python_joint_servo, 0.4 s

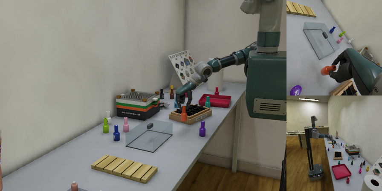R joints 46 96 -62 128 72 -40 18, 414 -302 1028, 0 -1 -100, 93 37 -1, 6, tips 15 30 124, 16 59 126, 7 44 68, -10 40 60, -21 39 55. Torso joints 788. Base. Camera 109 1100 1488, 34 -90 -27, -94 -35 -2
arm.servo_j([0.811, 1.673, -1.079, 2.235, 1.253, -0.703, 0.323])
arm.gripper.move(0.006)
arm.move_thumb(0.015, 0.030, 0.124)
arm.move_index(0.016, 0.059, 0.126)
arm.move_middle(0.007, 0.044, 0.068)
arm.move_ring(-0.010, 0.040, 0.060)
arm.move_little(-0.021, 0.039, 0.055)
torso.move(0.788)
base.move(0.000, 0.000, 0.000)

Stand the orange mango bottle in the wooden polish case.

arm.servo_j([0.890, 1.832, -1.101, 2.057, 1.739, -0.685, -0.188])
arm.gripper.move(0.000)
arm.move_thumb(0.016, 0.046, 0.120)
arm.move_index(0.018, 0.044, 0.120)
arm.move_middle(0.007, 0.044, 0.065)
arm.move_ring(-0.010, 0.041, 0.057)
arm.move_little(-0.021, 0.040, 0.053)
torso.move(0.787)
